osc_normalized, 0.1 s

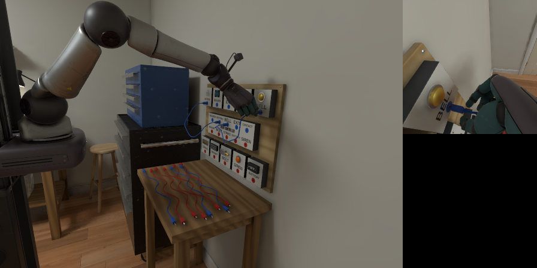R 728 -202 373, 69 18 -70, 0 -97 -25, 8, tips 15 31 124, 15 63 125, 6 43 74, -10 40 66, -22 39 59. Base. Camera 200 -785 456, 46 86 -23, 89 -46 4

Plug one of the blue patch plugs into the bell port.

[0.001, -0.002, -0.003, 0.000, 0.000, 0.000, 0.91, 0.000, 0.006, 0.000, 0.001, -0.013, 0.001, 0.000, 0.000, 0.000, 0.000, 0.000, 0.000, 0.000, 0.000, 0.000, 0.000, 0.000, 0.000]
